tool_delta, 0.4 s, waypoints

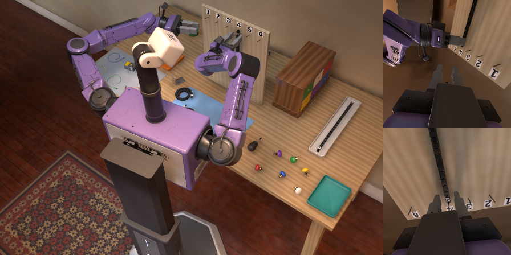R 110 1221 1452, 63 0 78, -78 0 63, 34. L -60 1163 1455, 97 0 -26, 26 1 97, 25. Base. Camera 1597, -5 78 62, 100 7 0

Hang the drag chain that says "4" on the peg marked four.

R500500425500500500500 L500500500500500500500 B500500500
